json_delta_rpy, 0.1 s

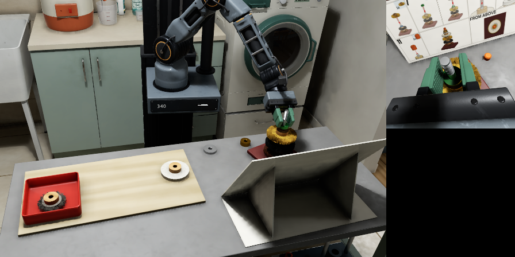R 521 335 158, 91 2 -42, 2 -100 1, 29. Camera 1489 -114 814, -82 12 -57, 12 99 4

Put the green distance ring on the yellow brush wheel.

{"arm": {"position": {"x": -0.3, "y": -0.3, "z": -2.8}, "grip": 0.00}}
